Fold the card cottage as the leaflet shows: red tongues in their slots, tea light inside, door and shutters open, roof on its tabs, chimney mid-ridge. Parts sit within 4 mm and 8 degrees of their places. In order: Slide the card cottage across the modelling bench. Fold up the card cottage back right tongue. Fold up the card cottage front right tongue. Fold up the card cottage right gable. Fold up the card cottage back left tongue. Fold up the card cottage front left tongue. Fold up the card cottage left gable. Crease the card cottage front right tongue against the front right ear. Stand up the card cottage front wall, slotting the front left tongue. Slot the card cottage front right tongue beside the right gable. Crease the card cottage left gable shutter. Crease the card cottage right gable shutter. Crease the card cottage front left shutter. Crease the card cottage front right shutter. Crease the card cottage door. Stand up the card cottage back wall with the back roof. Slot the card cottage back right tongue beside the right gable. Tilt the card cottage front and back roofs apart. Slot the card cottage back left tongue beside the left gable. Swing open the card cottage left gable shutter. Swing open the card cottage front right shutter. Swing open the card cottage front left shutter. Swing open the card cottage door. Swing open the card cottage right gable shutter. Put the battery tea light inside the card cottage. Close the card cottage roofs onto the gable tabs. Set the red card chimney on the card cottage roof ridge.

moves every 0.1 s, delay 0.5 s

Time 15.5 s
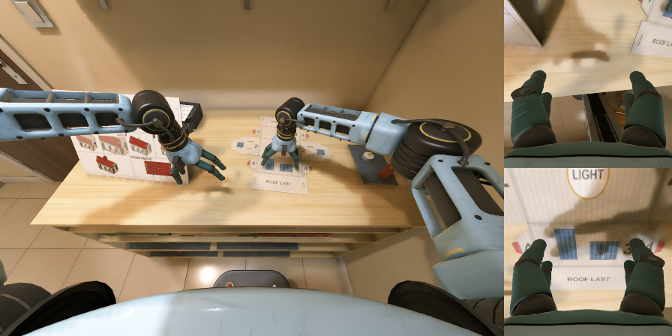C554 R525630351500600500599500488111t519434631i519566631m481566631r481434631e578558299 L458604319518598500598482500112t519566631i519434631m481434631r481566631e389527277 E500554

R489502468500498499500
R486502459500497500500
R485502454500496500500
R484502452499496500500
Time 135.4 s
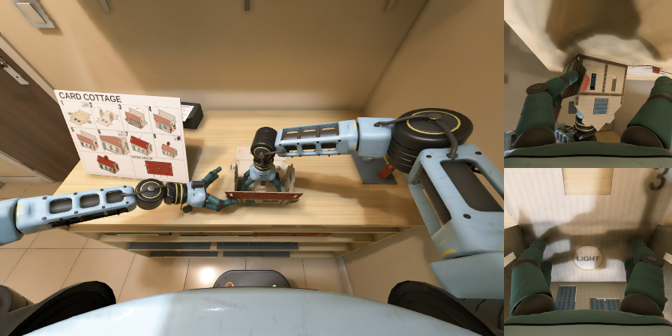C554 R505634327500600500600500498111t519434631i519567631m481566630r481434631e573552302 L477623315584547528464510593097t519592615i519479631m481450631r481592615e376562261 E500554

Rm500495502 L506494504513507504500i500498498m500501499
Rm500495503 L508493504515508505500i500492500m500502499
Rt499502501 L508493503514507505500i500490501m500503499
Ri500494503r500503502 L508494502512506504500i500485504m500505500
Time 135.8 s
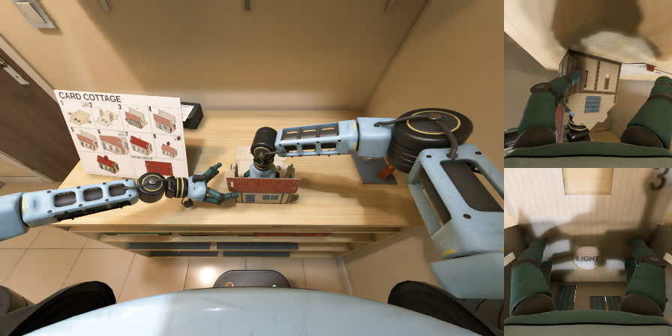C554 R505634327500600500600500498111t519434631i519567630m481566630r481434630e573552302 L477623319584547527464511592091t519592615i519485631m481451632r481592615e377562263 E500554

L508496501508505503500i500485504m500506501
Rt500502501m500494502 L507498501505503502500
hold
L504499500i500504501m500499501
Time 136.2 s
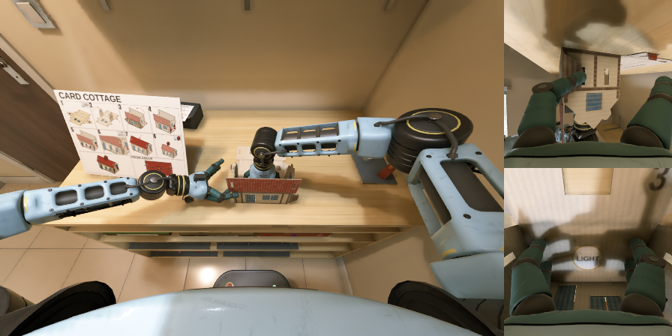C554 R505634327500600500600500498111t519434631i519567631m481567631r481434631e573552302 L478621320584547528471496596088t519592615i519488628m481450630r481592615e377562264 E500554

Rt500502501i500494502 L499500496499499499500i500506502m500500502
L492499493497498499500
Rm500494502 L482497492495498500500i500506501
Rr500503501 L474493492494498502500i500501500m500500499
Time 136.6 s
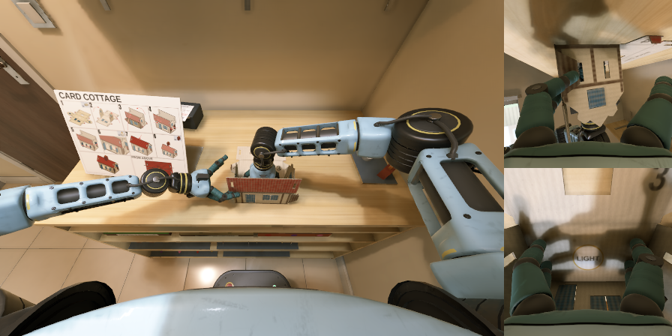C554 R506634327500600500600500498111t518434631i519566631m481567631r481434631e573552302 L480620321584547528476486596096t519592615i519480630m481452630r481592615e378561265 E500554

L471490494493499503500i500498499m500500499
L472490496493500504500i500496499
L480493498
Rr500503501
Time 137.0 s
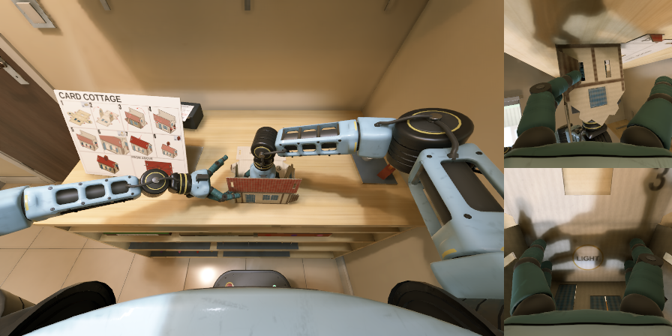C554 R505634327500600500600500498111t518434631i519566631m481566631r481433631e573552302 L478619319584547528476487596092t519592615i519484632m481451632r481592615e376561262 E500554

Rt500503501
Ri500494501
hold
hold
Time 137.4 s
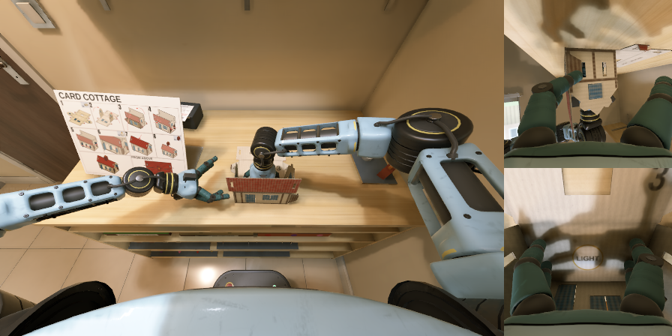C554 R505634327500600500600500498111t519434631i519566631m481566631r481434631e573552302 L469617318582552525475493597093t519592615i519484631m481452631r481592615e373557256 E500554

Rr500504501
Ri500495502
hold
hold
R501496499t500513500i500486501m500486500r500513500 L500497501502502504500t500474516i500455501m500482500r500474516
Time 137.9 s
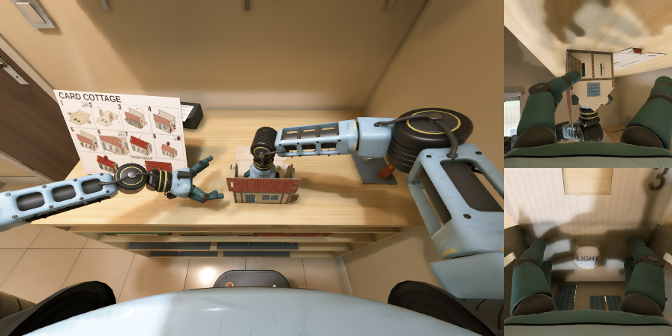C554 R505634327500600500600500498111t519434631i519566630m481566631r481434631e573552302 L467616317581553524475494597094t519592615i519482631m481451631r481592615e373557255 E500554

R501483499t500512500i500487501m500487500 L498494502505504509500
R502465500t500511500 L497490503509507514500i500458498
R502448501t500510501i500483501m500484502r500517502 L495487502511508517500m500494499
R503437501t500523500i500465498m500465499r500535499 L495486502512509519500
R503433502t500499500i500501500m500501500r500499500 L495486503512509520500
R503431503t500493499i500511498 L495487504512509520500e501489508
R505432503i500519499 L494487504512509520500e502489508
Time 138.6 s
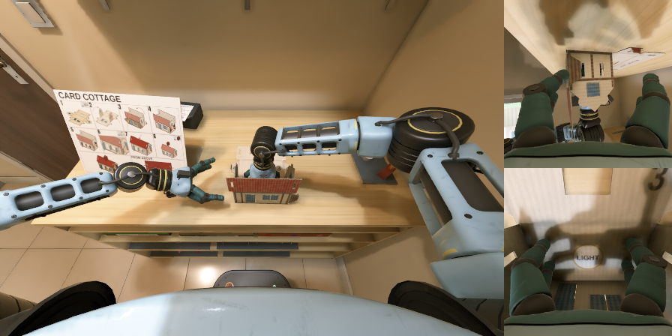C554 R506631326500600500600500498094t519445631i519555632m481556632r481444631e574550301 L467615317579556523478490597107t519571629i519448635m481437632r481573628e373555254 E500554

R515438501500500501500 L495487503512509520500i500499500e502489509
R528448499500500502500m500504499 L495487503512509520500
R545466496500500503500 L495487503513509519500
R559482493499500503500 L496486503513509519500
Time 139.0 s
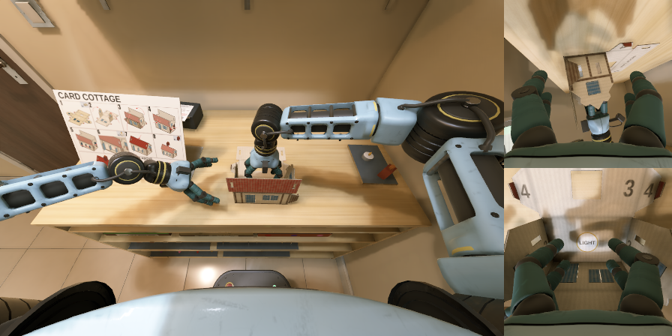C554 R506612327500600501600500498066t519456632i519538633m481539633r481462633e577541300 L465611319569569524492474596112t519566631i519435631m481434631r481567631e373552256 E500554

R567494491499500503500 L495487503512509520500
R570499490499500504500 L495487503512509520500
R570500490500500504500 L496486504512509520500
R570502490500500504500e549512452 L499486504511511519500
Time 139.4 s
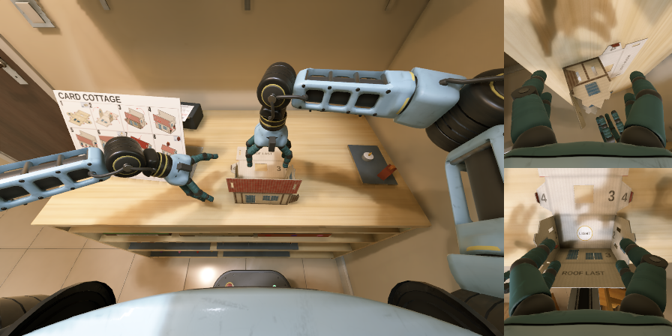C554 R511593328498600501600502498089t519447631i519553631m481553632r481448631e585534295 L463608320555579528509461592112t519566631i519434631m481434631r481566631e374549258 E500554

R566510487500500504500e543512450 L504485505508514518500
R559520483499500506500e538517449 L510486505504516516500
R543536478499500507500 L516485507501519514500
R527549475499500508500 L521485508497520512500e524481534
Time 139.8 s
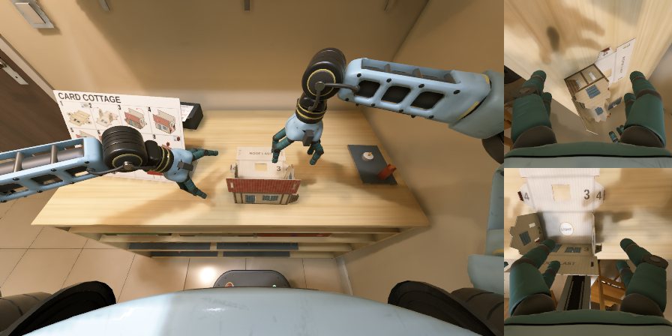C554 R532590326494600501600506498090t519447631i519553631m481553631r481447631e603537283 L460604321540585534528453584112t519566631i519434631m481434631r481566631e375547261 E500554

R514556473500500507500 L524485509495521511500
R507555474500500507500 L526486509494521510500
R504547477500500506500 L527486509493521510500
R503536482500500505500 L527486509493521509500
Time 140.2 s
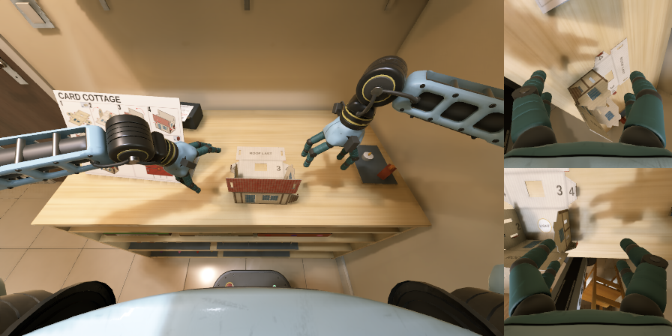C554 R552593322488599501599512498090t519447631i519553631m481554631r481447631e616542267 L461599323528589536549454574112t519566631i519434631m481434631r481566631e379543269 E500554

R502522488 L528486509493522509500
L528487508493522509500
L530488507493522509500
L533491505494522509500
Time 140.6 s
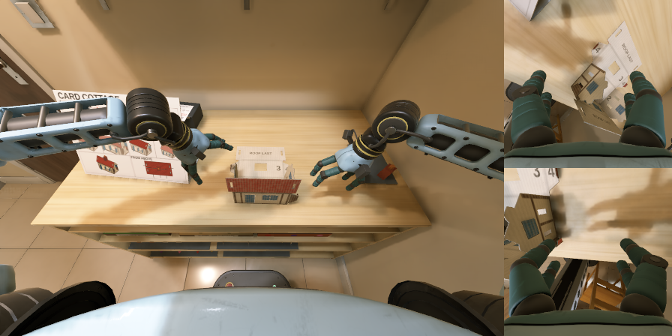C554 R557610314479598500598521498090t519447631i519553631m481554631r481447631e621549257 L469594326524594525571465562112t519566631i519434631m481434631r481566631e388537280 E500554

L538496502495522509500
L543501498496522509500
L546505495498522508500e557497520
L548508493499522508500
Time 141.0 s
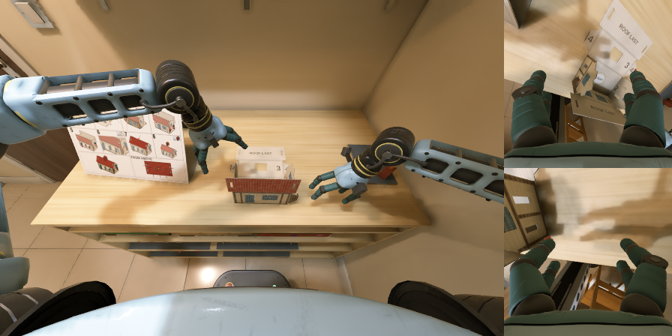C554 R558618310476597500597524498090t519447631i519553631m481554631r481447631e622550254 L478590329518598512587479544112t519566631i519434631m481434631r481566631e401534290 E500554

L543508493499520507500
L536508494500516506500
L523505496500510503500
hold
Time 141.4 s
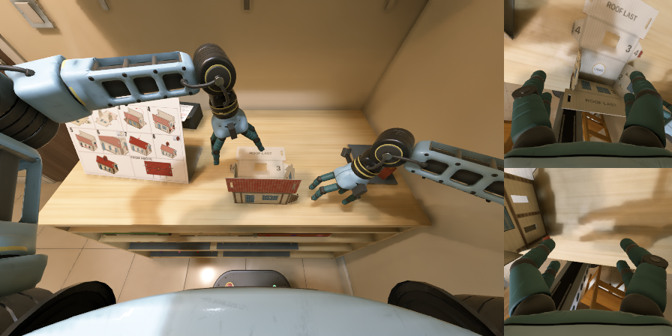C554 R558618310476597500597524498090t519447631i519553631m481554631r481447631e622550254 L490589330509600502597491522112t519566631i519434631m481434631r481566631e418532298 E500554

L503500498500502500500
hold
hold
hold
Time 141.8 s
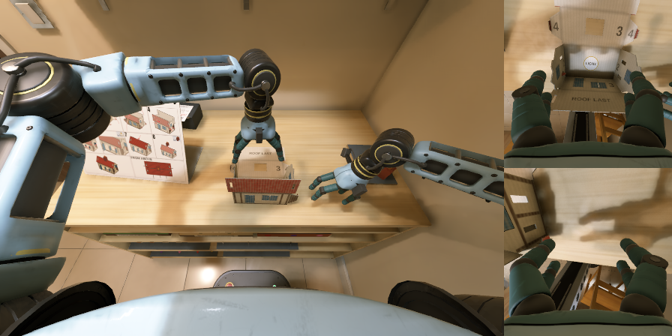C554 R558618310476597500597524498090t519447631i519553631m481554631r481447631e621550254 L503592328500600499600500501112t519566631i519434631m481434631r481566631e432533301 E500554

hold
hold
R498500499 L497499499
hold
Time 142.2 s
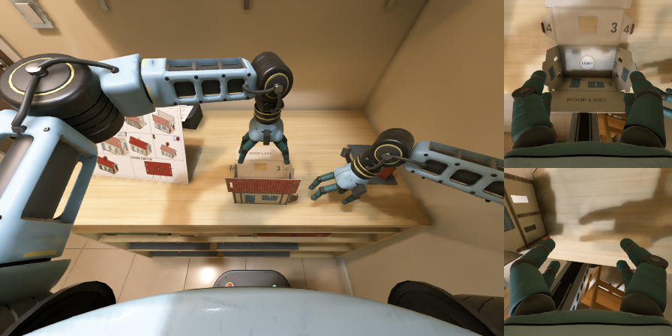C554 R558618310476597500597524498090t519447631i519553631m481554631r481447631e621550254 L505592328500600499600500498112t519566631i519434631m481434631r481566631e434533301 E500554

hold
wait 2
R493509499 L498510497
R487519499 L498522496501500500500
R483527500 L498536494
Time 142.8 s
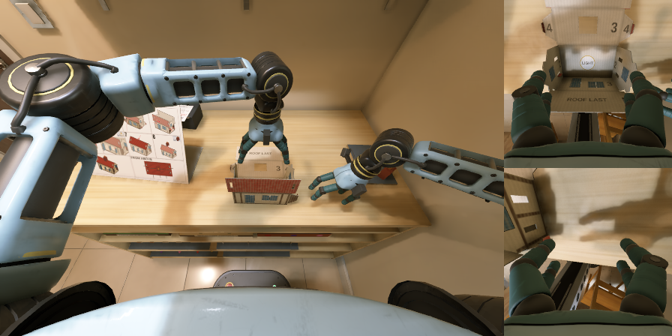C554 R557618310476597500597524498090t519447631i519553631m481554631r481447631e621550254 L505592328500600499600500498112t519566631i519434631m481434631r481566631e433533301 E500554

R484527500 L498545494
R488519499501500501500 L498553495
L498557496
L499558497
L499557498
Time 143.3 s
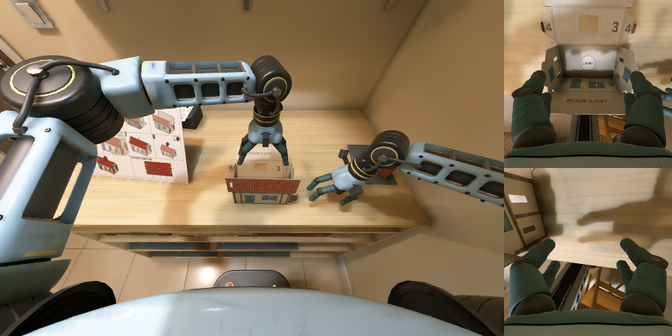C554 R556621310476597500597524498090t519447631i519553631m481554631r481447631e621551256 L505595328500600499600500498112t519566631i519434631m481434631r481566631e433534302 E500554

L499550499
L499542499
L499531499
L499522499
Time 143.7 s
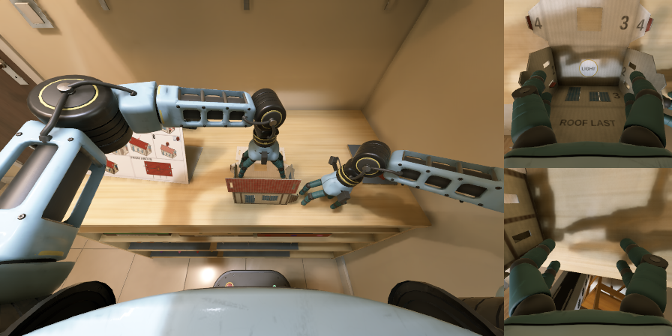C554 R552628310475597501597525498090t519447631i519553631m481554631r481447631e619552260 L505613326499600500600500498112t519566631i519434631m481434631r481566631e434543303 E500554

L499515499
L499512499
hold
L498507499
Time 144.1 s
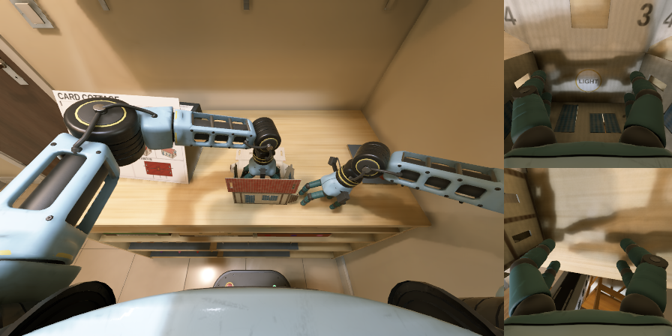C554 R552628310475597501597525498090t519447631i519553631m481554631r481447631e619552260 L505630326500600500600500498112t519566631i519434631m481434631r481566631e436551303 E500554

L498507499500500500500i500501500
Lm500502500
R499500500 Li500502500
Li500502501m500502501r500499501
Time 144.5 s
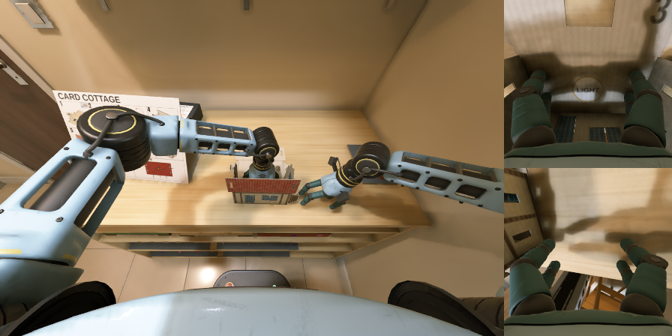C554 R552628310475597501597525498090t519447631i519553631m481554631r481447631e619552260 L505634326500600500600500498112t519566631i519433631m481433631r481567631e437553303 E500554

hold
Li500502501r500498501
Lt500499500m500503501
R499500501
Lm500503502r500498501
Lt500499501i500503502
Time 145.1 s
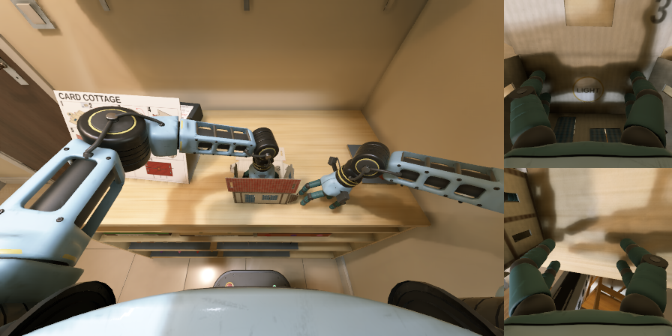C554 R552628311475597501597525498090t519447631i519553631m481554631r481447631e619553261 L505634327500600501600500498112t519567631i519433631m481433631r481567631e436553304 E500554

Lr500497501
Lt500498501
Lm500504501
R495499501500498499500
R486500502499495499500 Li500504501
R480501505499490499500e489498524
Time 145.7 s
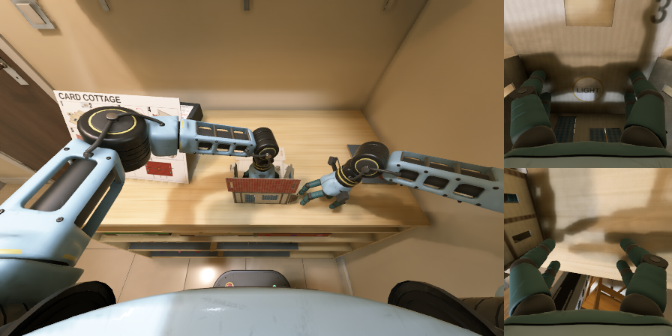C554 R552628311475597501597525498090t519447631i519553631m481554631r481447631e619553261 L505634327500600500600500498112t519567631i519433631m481433631r481567631e436553304 E500554

R478501507499486499500e486497528
R481501509500482500500 Li500504501m500504502r500497501
R484500509500479500500
R488500511500477500500 Lm500505502
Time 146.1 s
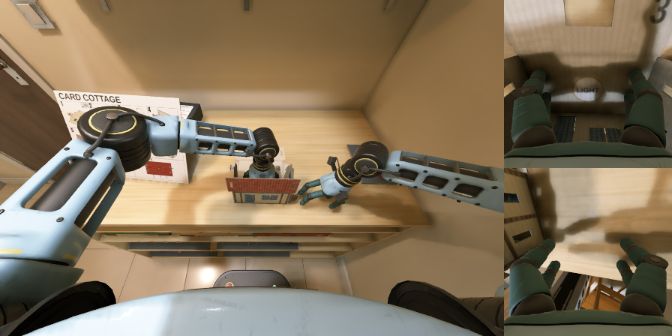C554 R551628311475597501597525499090t519447631i519553631m481554631r481447631e619553262 L505634327500600501600500498112t519566631i519433631m481433631r481566631e436553304 E500554

R491500512500478500500
R494500512500481500500 Li500504502r500496502
R496500513500484500500
R499499513
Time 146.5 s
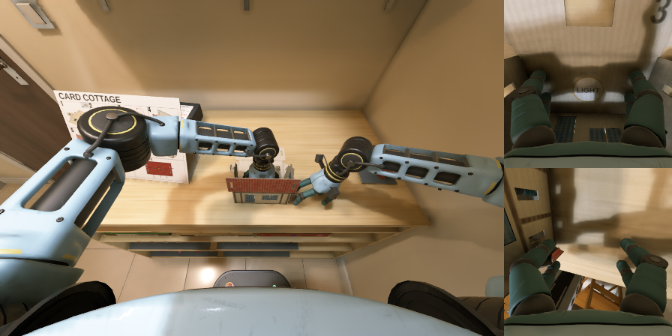C554 R544629314477597495596524517090t519447631i519553631m481554631r481447631e614552271 L505634327500600501600500498112t519566631i519433631m481433631r481567631e437553304 E500554

R501500512500501500500 Li500505502
R502500508501511500500 Lt500498501m500505502
R503500503501519500500
R503499499501523500500 Lm500506502
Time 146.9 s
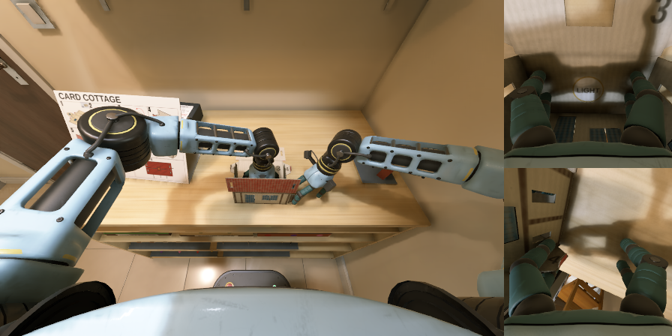C554 R542629317478597490589524539090t519447631i519553631m481554631r481447631e610552277 L505634327500600501600500498112t519566631i519433631m481433631r481567631e437553304 E500554

R503499497500525500500 L499507499r500495502
R502499497500526500500t502502500
R501499496500527500500r500498499
R499499497500526500500t503503500 Lt498498501m500505502
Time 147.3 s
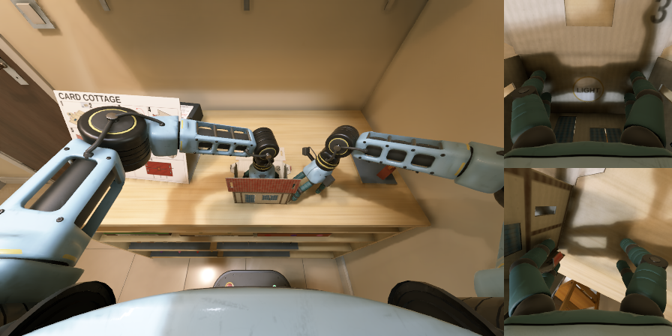C554 R543629320478597491591524534091t517445631i519553631m481554631r481447631e610553277 L505634327500600501600500498112t519566631i519434631m481434631r481567631e437553304 E500554

R496499498501522500500 Lt498498501
R493499498500517499500t501501500r500495499e501496500 Li500506502r500495502
R491499499500511499500r500493499 Le503502500
R491499499500507499500t499499500r500492498
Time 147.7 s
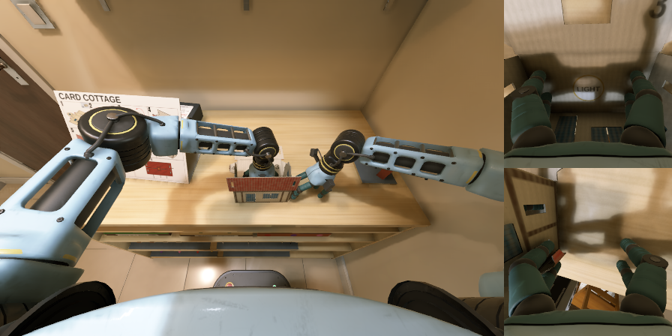C554 R544629318476597497597524509091t517445631i519553631m481554631r481449632e613553274 L505634328500600501600500499112t519566631i519433631m481434631r481567631e436553304 E500554

R494500499r500491498 Li500507502
R500500499r500489498
R507499499r500487498
R514498499r500486497 Lm500507502
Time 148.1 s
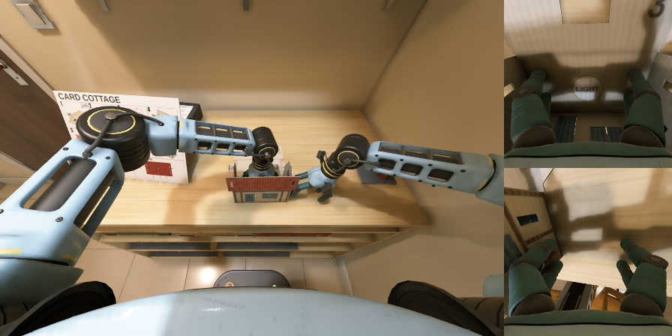C554 R543628318476597502596525490089t519448631i519553631m481554631r481451632e613552272 L505634327501600501600499499112t519566632i519433631m481433631r481566631e436553304 E500554

R518497499r500487497 Lt499499500i500507503m500507503r500495501
R517498499r500493498
Rr500503501
R504499499r500507502
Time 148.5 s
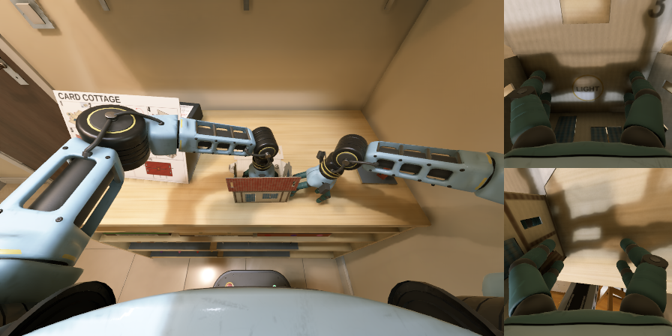C554 R543628318476597503596524488089t518447631i519553631m481554631r481451632e614552272 L505634327501600501600499499112t519566631i519434630m481433631r481566631e436552303 E500554

hold
Lr500495502
Lm500507502
R500499501499501500500
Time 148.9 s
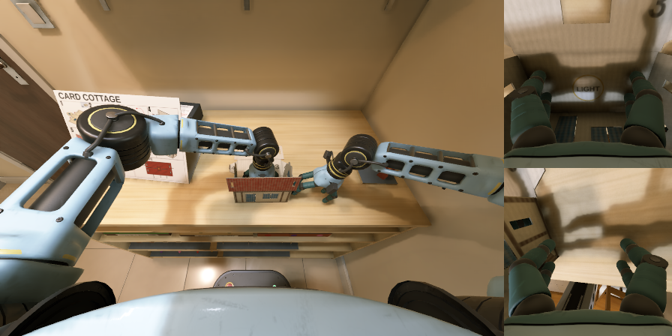C554 R548628318476597503596524487089t518447631i519553631m481554631r481440629e616551268 L505634327500600501600500499112t519566631i519434631m481434631r481566631e437552304 E500554

R504495509497505501500 Lr500494503
R508490518495510502500
R512485528492515504500
R515481533490518504500
R515480537490520505500 Li500507503
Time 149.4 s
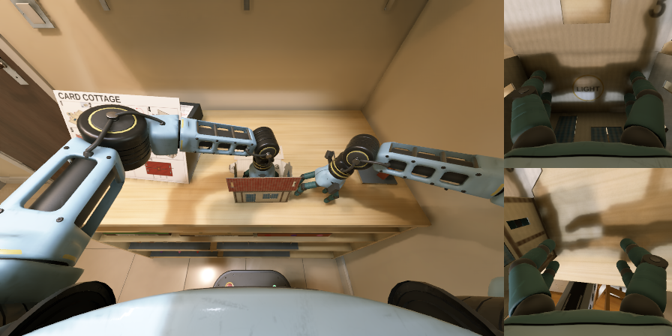C554 R549628317476597503596524487089t518447631i519553631m481554631r481446631e616551267 L505634327500600501600500499112t519566631i519434631m481434631r481566630e437552304 E500554

R513481538489521505500
R508485540489521505500
R501490541489521505500
R493495543490521505500
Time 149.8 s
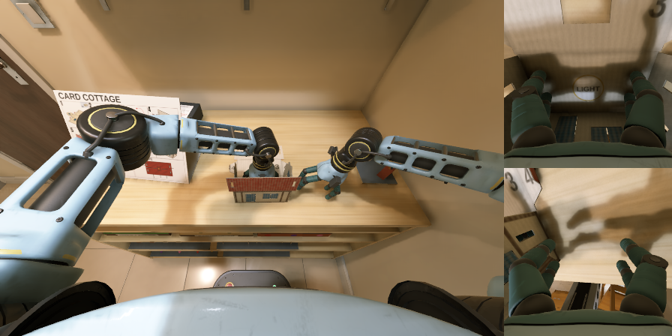C554 R552625323474596500593525475089t518447631i519553631m481554631r481446631e615551270 L505634327500600501600500499112t519566631i519434631m481434631r481567631e437552304 E500554

R486499543490521505500
R482502544490521505500 Lt499498501
R481504544490521504500 Lr500493502
R480505543490521504500 Li500508502
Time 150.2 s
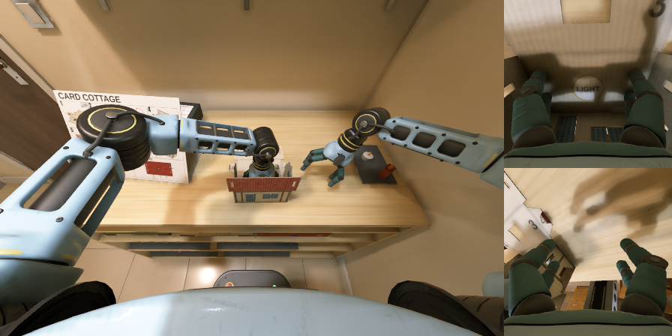C554 R556619336467594494583526451089t518447631i519553631m481554631r481446631e611550276 L505634327500600501600500499112t519566631i519434631m481434631r481566631e437552304 E500554

R478505540490521504500
R475505532490522505500
R472506522490522505500 Lm500507503
R468507511490522505500
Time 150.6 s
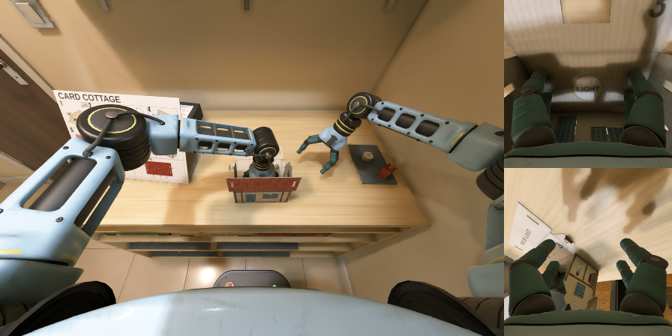C554 R552618348461592491570523432089t518447631i519553631m481554631r481446631e604552284 L505634327500600501600500499112t518566631i519434631m481434631r481566631e437552303 E500554

R465508503490521505500
R463508497489521505500e490504505
R464509494489520505500 Lr500493503
R469516494491517504500
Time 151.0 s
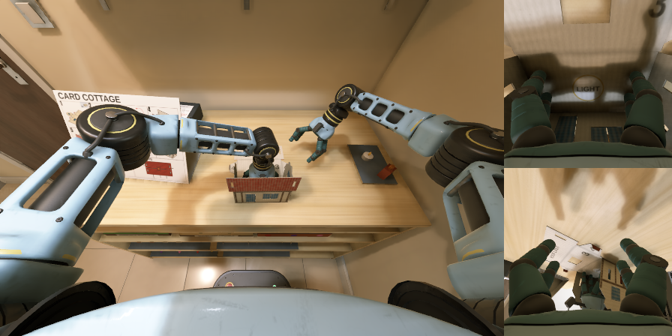C554 R544620362453588490548516414089t518447631i519553631m481554631r481446631e588556295 L505634327500600501600500499112t518566631i519434631m481434631r481566631e437552303 E500554

R477523495494513503500
R486525497
R493522498498504501500 Li500507503
R497517499
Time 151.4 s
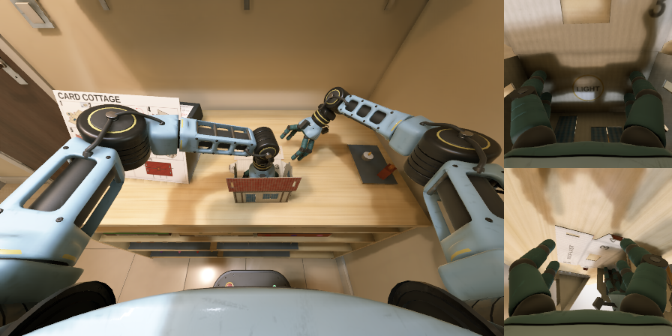C554 R535622364447584491528508404089t518447631i519553631m481554631r481446631e584558297 L505634327500600501600500499112t518566631i519434631m481434631r481566631e437552303 E500554

R500514499
R500511498500500500500
hold
Li500506502
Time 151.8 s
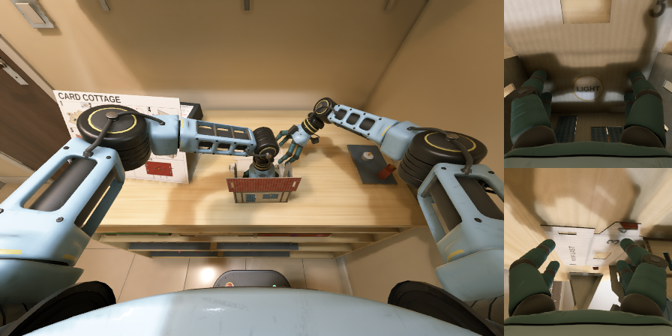C554 R526629363442581493511500401089t518447631i519553631m481554631r481446631e582562297 L505634327500600501600500499112t518566631i519434631m481434631r481566631e437552303 E500554

Rt502500501
Lm500506502
hold
L500503499499501501500t500498501
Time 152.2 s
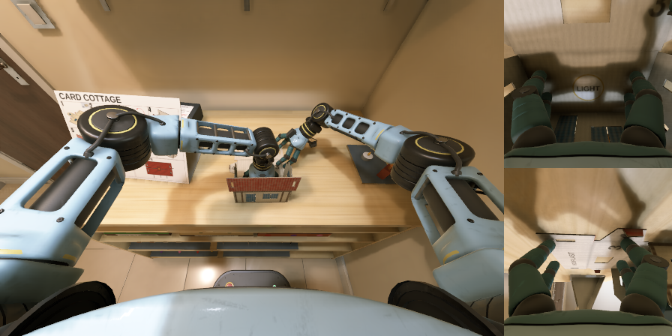C554 R526631363442581494510500400090t518447631i519553631m481554631r481446631e581563298 L505634327500600501600500499112t518566631i519434631m481434631r481566631e437553304 E500554

L502496501499500503500
Rt503500500i500501501 L505486503499499506500i500505502
Rt503499500 L507476506500498509500r500493502
L508470507500497509500t500500499i500498499m500498499r500497501
R500511498 L508472506500498509500t500501499i500495498m500495498r500504498
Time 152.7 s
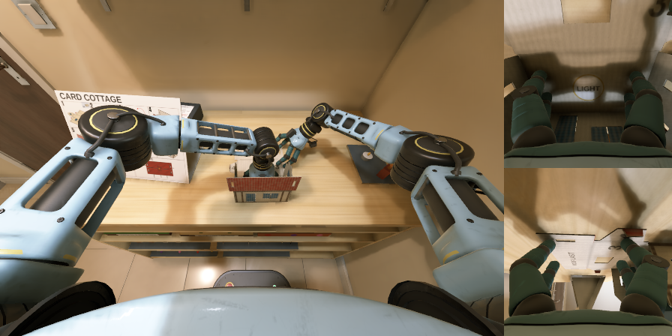C554 R526631364442581494510500400090t518447631i519553631m481554631r481446631e581563298 L505634328500600501600500499112t518566631i519435631m481434631r481566631e438553304 E500554

L506479504500498506500t500502499r500506498
L504488503500499504500
hold
Rt503498500
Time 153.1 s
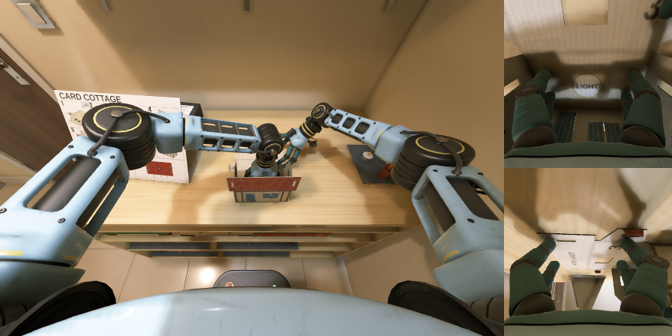C554 R526631364442581494510500400090t518448631i519554631m481554631r481446631e581563298 L506629328493600500600507500109t518564632i519439633m481439633r481560633e443550304 E500554

Ri500499500
hold
hold
hold
